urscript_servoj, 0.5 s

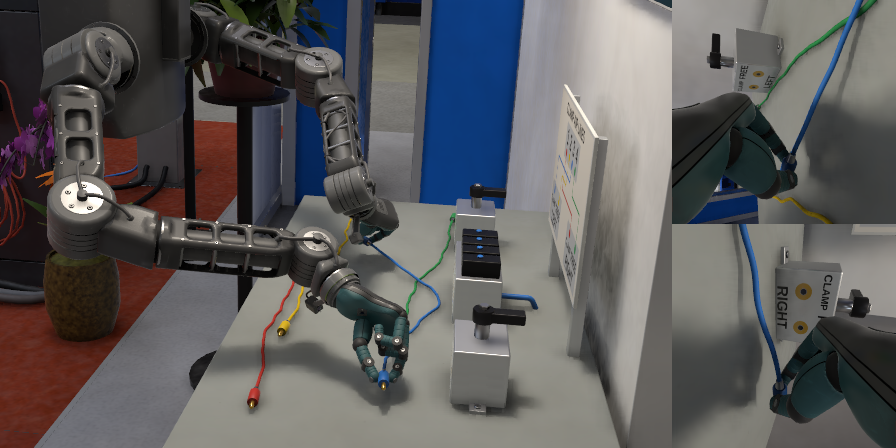R joints 27 52 -42 89 -8 -56 16, 629 -500 889, 23 -80 -55, 97 25 3, 3, tips 15 33 124, 16 58 125, 6 44 67, -10 41 59. L joints 80 -10 -115 60 67 -114 94, 491 37 890, -42 55 -72, -79 -61 -1, 3, tips 14 -34 124, 16 -59 125, 7 -44 67, -10 -40 59. Torso joints 380. Base. Camera 816 -1644 1518, -21 92 -33, 97 24 3
servoj([0.4748, 0.9130, -0.7337, 1.5529, -0.1408, -0.9773, 0.2710]) # right
rq_move(247) # right
set_thumb([0.015, 0.033, 0.124]) # right
set_index([0.016, 0.058, 0.125]) # right
set_middle([0.006, 0.044, 0.067]) # right
set_ring([-0.010, 0.041, 0.059]) # right
servoj([1.4016, -0.1661, -2.0054, 1.0423, 1.1779, -1.9910, 1.6325]) # left
rq_move(248) # left
set_thumb([0.014, -0.034, 0.124]) # left
set_index([0.016, -0.059, 0.125]) # left
set_middle([0.007, -0.044, 0.067]) # left
set_ring([-0.010, -0.040, 0.059]) # left
set_torso([0.380])
set_base([0.000, 0.000, 0.0000])

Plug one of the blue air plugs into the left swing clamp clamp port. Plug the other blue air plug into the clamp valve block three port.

servoj([0.4740, 0.9862, -0.7855, 1.6978, -0.0708, -0.8971, 0.1288]) # right
rq_move(254) # right
set_thumb([0.017, 0.048, 0.119]) # right
set_index([0.018, 0.045, 0.120]) # right
set_middle([0.006, 0.044, 0.063]) # right
set_ring([-0.010, 0.041, 0.057]) # right
servoj([1.4302, 0.0120, -1.9281, 1.3525, 0.9534, -1.9126, 1.4072]) # left
rq_move(255) # left
set_thumb([0.016, -0.049, 0.119]) # left
set_index([0.018, -0.045, 0.120]) # left
set_middle([0.007, -0.044, 0.064]) # left
set_ring([-0.010, -0.041, 0.057]) # left
set_torso([0.382])
set_base([0.000, 0.000, 0.0001])
